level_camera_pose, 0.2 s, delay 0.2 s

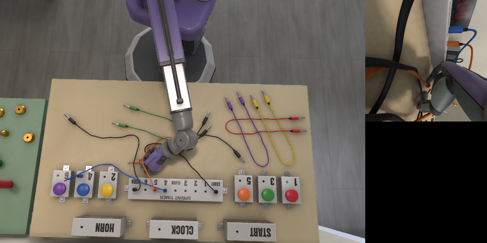R -153 1116 109, -70 66 28, -33 5 -94, 8, tips 17 27 104, 18 65 105, 6 36 87, -9 32 79, -18 32 71. Base. Camera 1120, 0 97 23, 100 0 0
R462779277430566528467505406008t500500500i500500500m500500500r500500500l500500500 B500500500

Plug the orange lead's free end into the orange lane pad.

R461779276426566513483501401000t501504500i501492499r500499499
